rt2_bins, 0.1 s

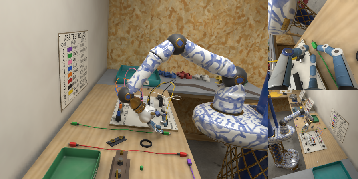R 393 81 44, -73 -17 -67, 65 15 -75, 27, tips 0 -22 147, 19 11 147, -18 10 147. Base. Camera 534 955 516, 1 -95 -31, -100 -4 8

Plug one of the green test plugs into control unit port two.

0 124 127 123 127 127 128 207 128 128 128 128 128 128 128 128 128 128 128 128
